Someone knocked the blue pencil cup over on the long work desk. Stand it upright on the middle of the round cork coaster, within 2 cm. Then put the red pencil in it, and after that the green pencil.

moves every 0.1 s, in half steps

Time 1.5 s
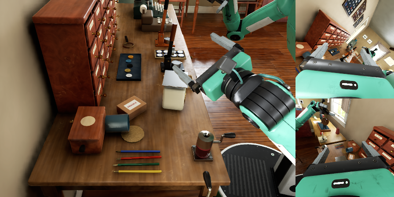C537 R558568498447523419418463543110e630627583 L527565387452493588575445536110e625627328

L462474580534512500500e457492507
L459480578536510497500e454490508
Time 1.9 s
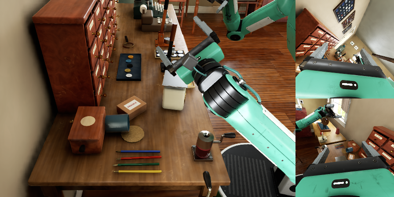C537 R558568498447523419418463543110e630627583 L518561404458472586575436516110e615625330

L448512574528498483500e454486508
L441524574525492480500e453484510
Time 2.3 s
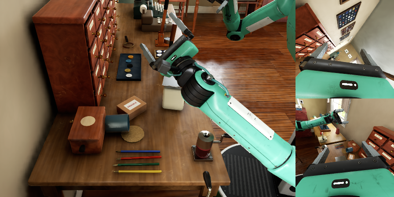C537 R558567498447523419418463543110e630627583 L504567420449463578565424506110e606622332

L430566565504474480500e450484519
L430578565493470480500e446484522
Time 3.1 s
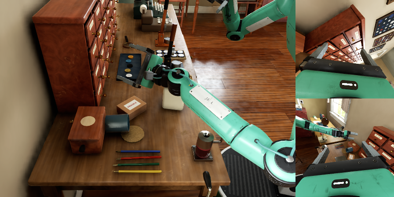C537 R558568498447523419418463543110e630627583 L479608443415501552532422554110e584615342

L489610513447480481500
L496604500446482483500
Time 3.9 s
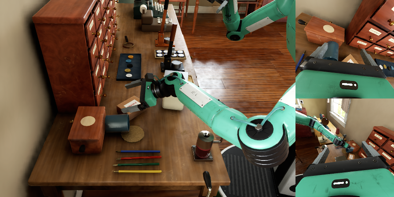C537 R558568498447523419418463543110e630627583 L479646438412545514504478597110e570604349

L509532471469494492500e482484512
L509526476475494492500e487488510
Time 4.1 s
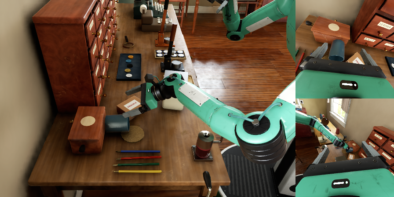C537 R558568498447523419418463543110e630627583 L480650435413549506502490599110e569602350

L507516481481496495500e490490509
L505510487487498495500
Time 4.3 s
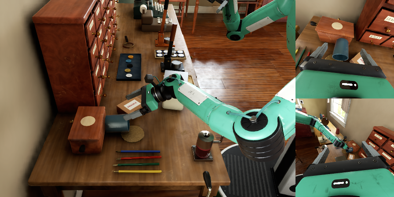C537 R558567498447523418418463543110e630627583 L481652432414551501500498600110e568600350

L503502493
hold
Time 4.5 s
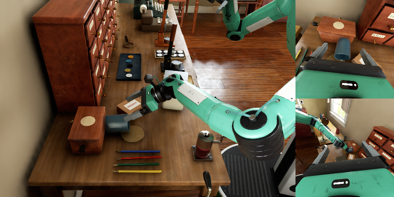C537 R558568498447523418418463543110e630627583 L481652431415552500499500600110e567600351

hold
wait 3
L504496501
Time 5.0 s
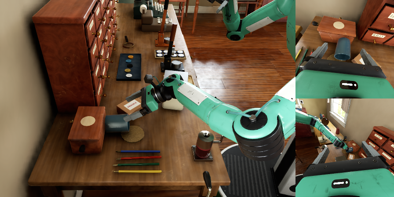C537 R558568498447523418418463543110e630627583 L481652431415553500499500600110e567600350

hold
hold
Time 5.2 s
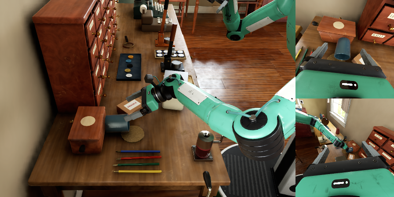C537 R558568498447523418418463543110e630627583 L481652432415553500499500600110e567600350

hold
L491514501500500500484
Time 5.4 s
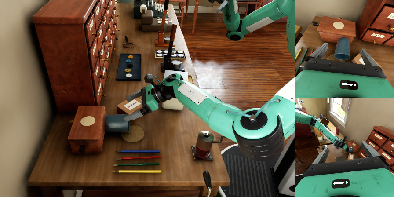C537 R558567498447523418418463543110e630627583 L481652432415552500499500600110e567600350

L478534500
L463554501
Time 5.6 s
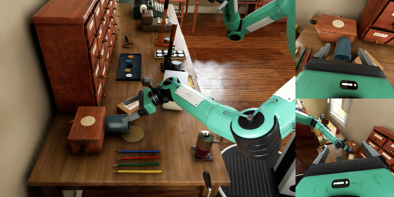C537 R558568498447523419418463543110e630627583 L478657432415553500499500600094e567601352

L455562500
L461556502
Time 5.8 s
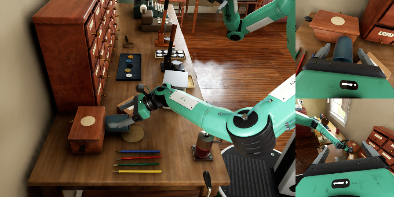C537 R558568498447523419418463543110e630627583 L472665432415553499499500600094e566604356

L471546502
L478534500
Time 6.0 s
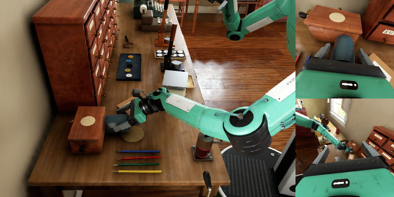C537 R558568498447523418418463543110e630627583 L469669432415553500499500600094e566606360

L486526499
L492514499
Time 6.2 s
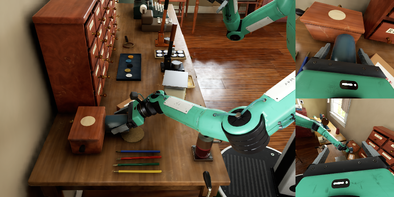C537 R558568498447523418418463543110e630627583 L468672432415553500499500600094e566608362

hold
hold
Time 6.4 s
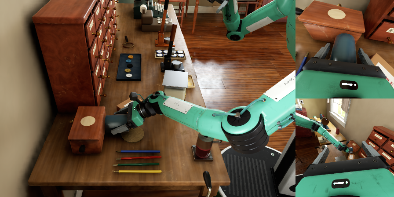C537 R558568498447523418418463543110e630627583 L468672432415553500499500600094e566608362

L503498499498500499460
L503498499498500499460
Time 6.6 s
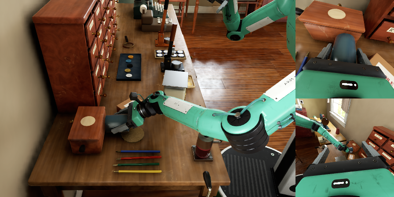C537 R558567498447523418418463543110e630627583 L468672432415553499500501600073e566608362

L502496501500500500460
L502496501502500501490
L502496501500500500490
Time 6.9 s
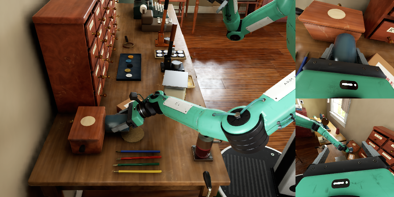C537 R558568498447523418418463543110e630627583 L468672432415553500500500600069e566608362

L501496498500500500490
hold
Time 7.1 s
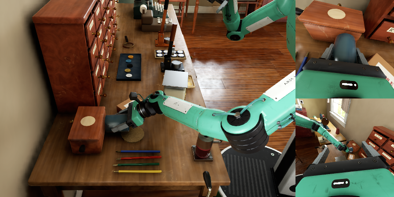C537 R558568498447523418418463543110e630627583 L467672432415553500500500600069e565608362

hold
hold
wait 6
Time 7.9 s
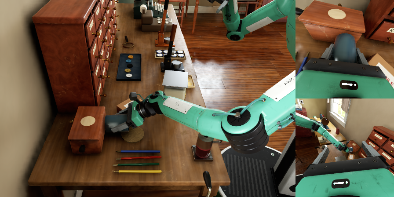C537 R558568498447523418418463543110e630627583 L467672432415553500499500600069e565608362

L508486501502496494500
L513476499505494487500
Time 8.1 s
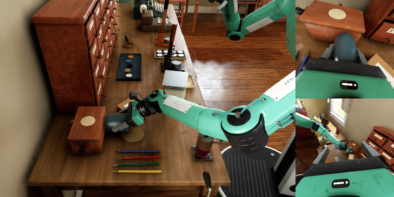C537 R558568498447523418418463543110e630627583 L468671432417556499498499600069e565607362

L520466499510490480500
L524462499512488475500
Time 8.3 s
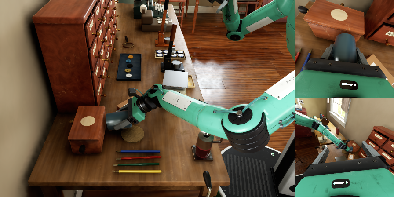C537 R558568498447523418418463543110e630627583 L470668432422562498493495600069e565605360

L526466499512488470500
L522472498512486468500
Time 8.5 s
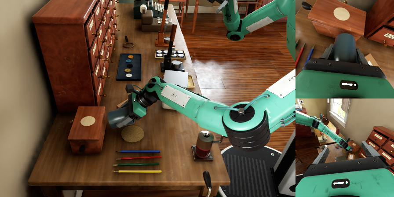C537 R558567498447523418418463543110e630627583 L473664431430571497488492599069e564602359

L521482495512486468500
L519486495514486469500
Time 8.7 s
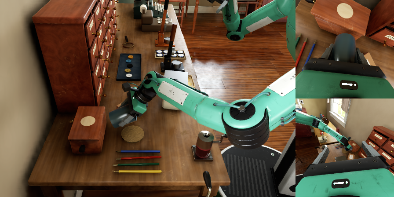C537 R558568498447523418418463543110e630627583 L475663431439579497482489598069e563600359

L519492495514486469500
L517494494514486469500
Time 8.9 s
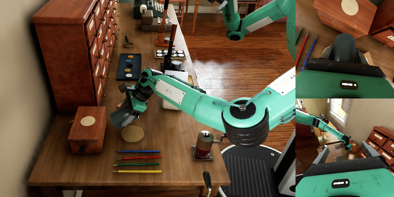C537 R558568498447523418418463543110e630627583 L477663430449586499475486596069e562598359

L517496496512486468500
L517498496512486468500
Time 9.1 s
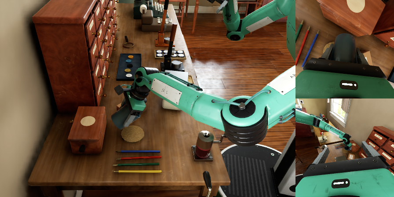C537 R558568498447523418418463543110e630627583 L478663430460591501468485594069e561598359

L517502496512486468500
L516502493514484469500
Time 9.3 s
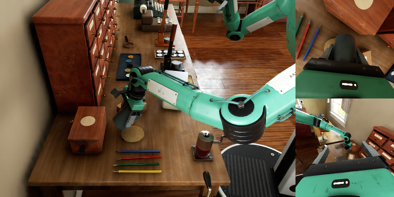C537 R558568498447523418418463543110e630627583 L480663429471596503461485591069e561597361

L516500493514484469500
L516500493512486468500
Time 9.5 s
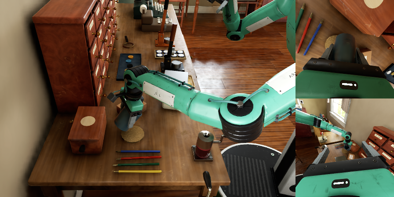C537 R558568498447523418418463543110e630627583 L481664428482598507454485587069e560598362

L517500496512486468500
L517500496514486469500
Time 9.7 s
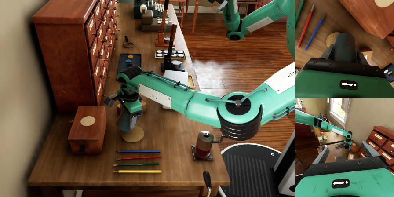C537 R558568498447523418418463543110e630627583 L483664428494599511448487584069e559598364

L517498496514486469500
L517498496512486468500
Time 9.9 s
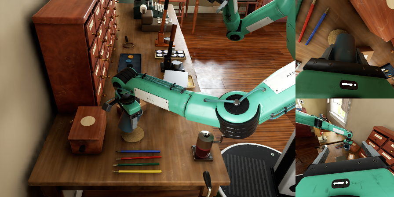C537 R558568498447523419418463543110e630627583 L484664428505598517442489581069e559598365

L514498497512486468500
L515498495514486469500
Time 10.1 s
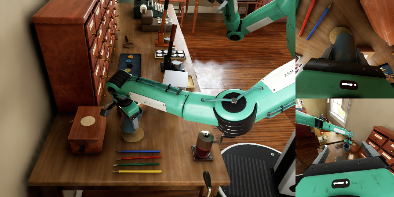C537 R558568498447523419418463543110e630627583 L486665427515596522436493577069e558599368

L516496498514486471500
L514496497510488474500
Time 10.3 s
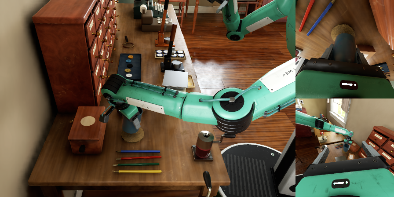C537 R558568498447523419418463543110e630627583 L487665427524593528432496573069e558599371

L511496498508490480500
L508496497506494485500
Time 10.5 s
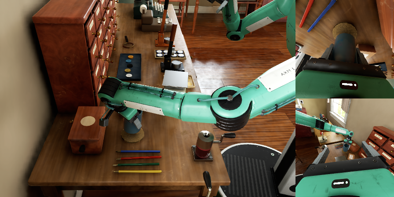C537 R558568498447523418418463543110e630627583 L488665427530590531429499571069e557600373

L505496498503496493500
hold
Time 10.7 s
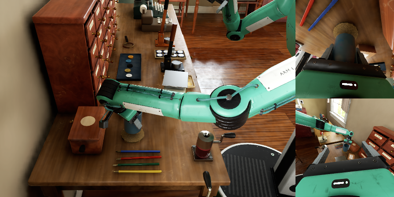C537 R558568498447523418418463543110e630627583 L488665427532589532428500570069e557600374

L504496501500500500500
hold
L503498499
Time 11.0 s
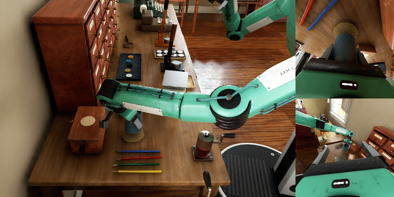C537 R558568498447523418418463543110e630627583 L488665427532589532429500570069e557600374

L501504498
L501512498
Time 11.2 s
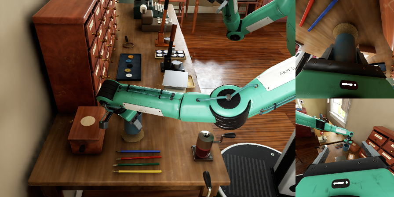C537 R558568498447523418418463543110e630627583 L488666426532589532429500570069e557600375

L503514499
L503514497
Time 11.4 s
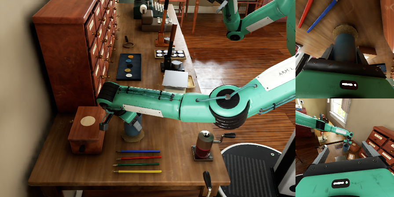C537 R558568498447523418418463543110e630627583 L488668426532589532429500570069e557601376

L501514496502500501500
L501516498
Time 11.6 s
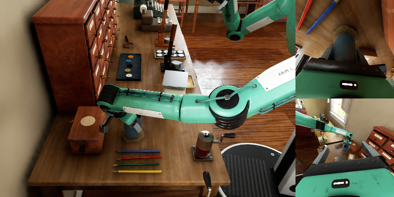C537 R558568498447523418418463543110e630627583 L488670426532589533429500570069e557601376

L503514499
L503514499500500500531
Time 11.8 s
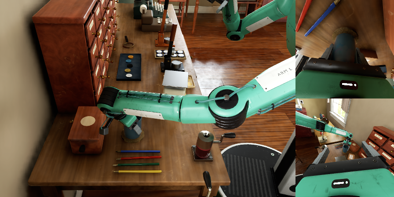C537 R558568498447523418418463543110e630627583 L488672426532589533429500570070e557602377

hold
hold
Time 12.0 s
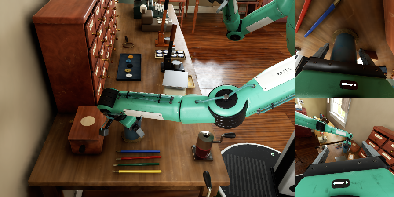C537 R558567498447523418418463543110e630627583 L488672426532589533429500570100e557602378

hold
L503498499
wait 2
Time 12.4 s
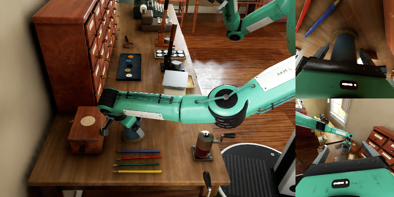C537 R558568498447523418418463543110e630627583 L488672426532589533429500570100e557602378

L503476499499500504500e494488489
L501450498497504507500e496478473
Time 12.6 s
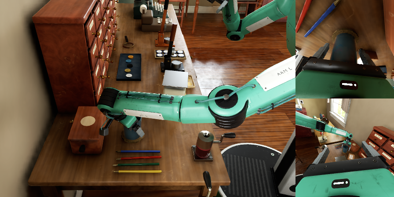C537 R558568498447523418418463543110e630627583 L488671426531589532429499570100e557601376

L498422495496506511500e497470464
L498408493492508514500e497466463
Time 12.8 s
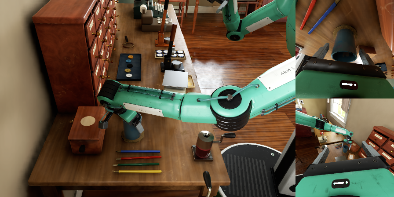C537 R558568498447523418418463543110e630627583 L487663425528591530430498572100e557598372

L503410488489512522500e502464451
L509428482487514527500
